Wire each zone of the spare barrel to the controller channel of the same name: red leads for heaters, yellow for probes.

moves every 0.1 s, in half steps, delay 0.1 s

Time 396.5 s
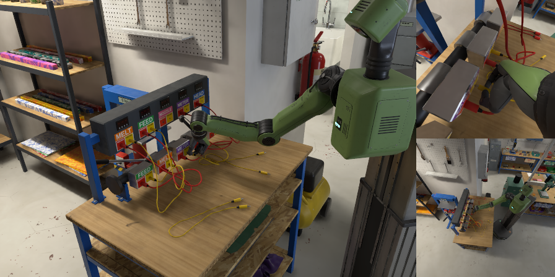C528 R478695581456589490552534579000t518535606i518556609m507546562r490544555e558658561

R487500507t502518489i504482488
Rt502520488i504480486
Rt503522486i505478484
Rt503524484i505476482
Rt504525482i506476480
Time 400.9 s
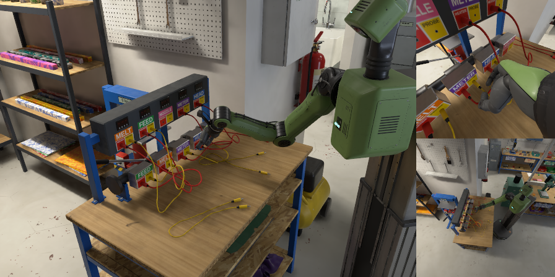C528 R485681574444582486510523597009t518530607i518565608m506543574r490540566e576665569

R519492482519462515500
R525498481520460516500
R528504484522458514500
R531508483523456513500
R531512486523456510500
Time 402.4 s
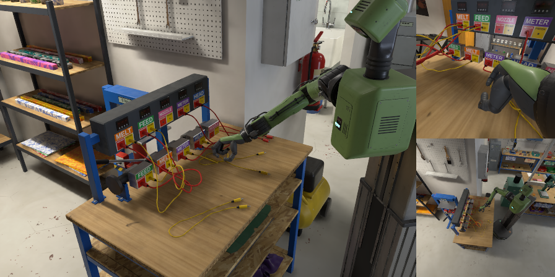C528 R511692564464585462410478537009t518530607i518565608m506543574r490540566e612634606

R546524493505450491500
R551522494500450490500
R554520496496450489500
R561518500493452487500
R569516503488454486500
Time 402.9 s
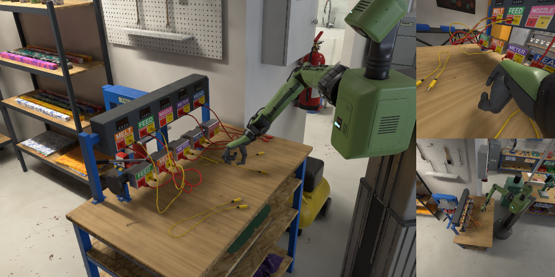C528 R525699563491587452401486493009t518530607i518565608m506543574r490540566e605616612

R577514509484458485500
R588516518482464484500
R596518524484470482500
R587518525488478486500
R570516521495484491500
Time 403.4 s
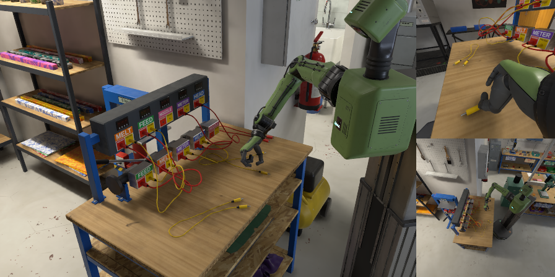C528 R546703566518580443407496464009t518530607i518565608m506543574r490540566e601609613

R540510511499492494500
R513504503
hold
hold
B500500501
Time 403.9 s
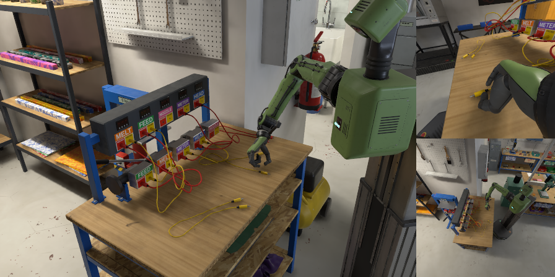C528 R556705569526578443409499458009t518530607i518565608m506543574r490540566e601608613

B500500509
B500500521
B500500528
B500500520
hold
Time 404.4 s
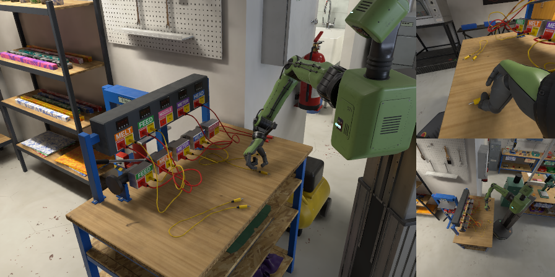C528 R552705565528578444411499454009t518530607i518565608m506543574r490540566e595608612

hold
R504500501502498501500t500499500i500501500 B500500500
R510504500505488504500
R517510501512478507500
R523516503515474510500t500499500
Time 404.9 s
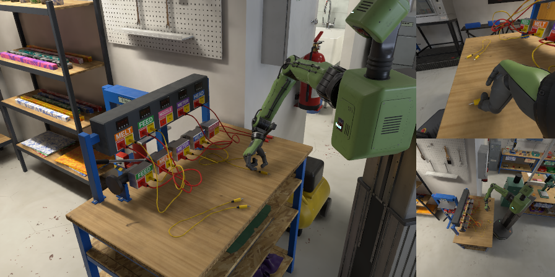C528 R552705564530579447414499449010t518529607i518565608m506543574r490540566e592607611

R524522501517476514500
R518524499518484516500
R510522500516492515500
R503514500
R500504500503500502500
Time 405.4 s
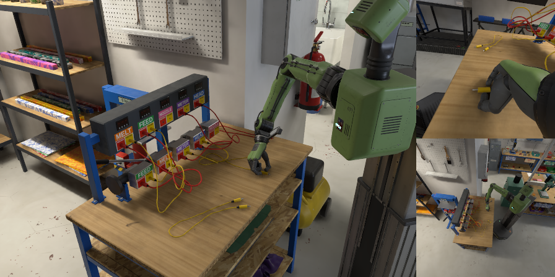C528 R556711565527589465424498435011t518528607i518566608m506543574r490540566e590606611

hold
Rt499500500
hold
Rt500504500i500496500
Rt500505500i500495500
Ri500495500
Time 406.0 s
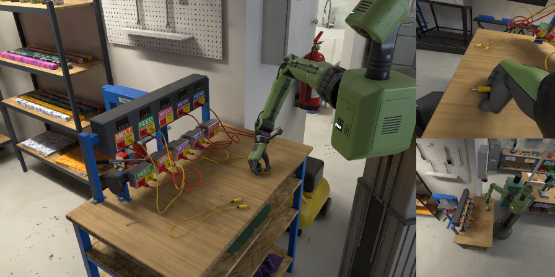C528 R556712565526590466424498435008t517530607i518564608m506543574r490540566e591606611

Ri501495500
Rt500501500i501495500
Rt500502500i500495500
Rt500499499i500499499
Rt501504497i501495497m500500499r500500499
